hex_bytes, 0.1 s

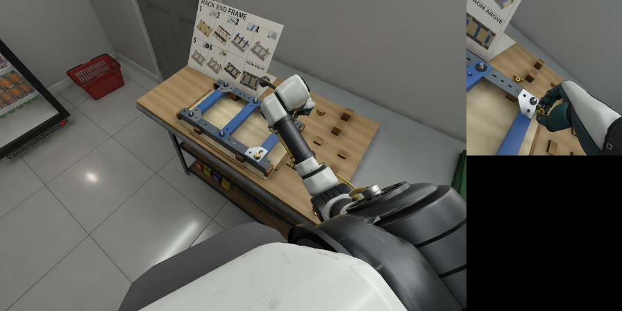R 210 583 530, 0 100 -1, 62 1 78, 8, tips 15 34 125, 24 57 126, 6 56 125, -10 43 56, -22 41 51. Base. Head -26 57. Camera 709, 0 85 53, 100 0 0

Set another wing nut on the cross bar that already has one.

800800800800800800FFF80080080080080080080080080080080080080080080088279C800800800
